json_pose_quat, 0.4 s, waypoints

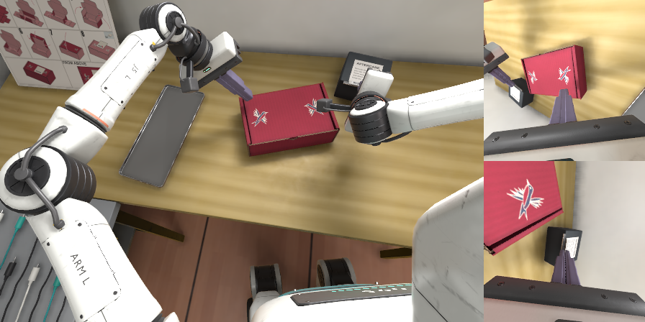R 586 -172 97, 72 -36 -59, 52 -26 81, 0. L 584 128 125, 4 -50 -87, -6 86 -50, 0. Base. Camera 185 133 643, 39 4 -92, -8 -99 -8
{"right": {"position": [0.586, -0.172, 0.097], "rotation": [0.387, 0.758, 0.468, 0.239], "gripper": 0.000}, "left": {"position": [0.584, 0.128, 0.125], "rotation": [0.012, -0.033, 0.965, -0.259], "gripper": 0.000}, "base": [0.000, 0.000, 0.000]}

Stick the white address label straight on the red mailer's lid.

{"right": {"position": [0.584, -0.170, 0.103], "rotation": [0.381, 0.760, 0.471, 0.236]}, "left": {"position": [0.583, 0.128, 0.125], "rotation": [0.011, -0.033, 0.965, -0.259]}}
